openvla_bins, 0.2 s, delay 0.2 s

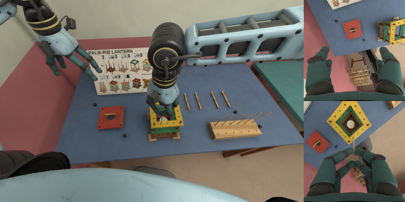R 33 23 412, 2 56 83, 82 47 -34, 2, tips 19 -9 131, 19 9 131, -19 8 131, -19 -7 131. L -248 -100 406, 0 55 84, 98 14 -9, 112, tips 19 66 131, 19 -66 131, -19 -66 131, -19 66 131. Base. Camera 719, 0 -55 -84

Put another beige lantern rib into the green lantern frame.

128 143 152 128 128 128 0 128 128 128 128 128 128 128 128 128 128 128 128 128 128 128 128 128 128 255 128 128 128 128 128 128 128 128 128 128 128 128 128 128 128
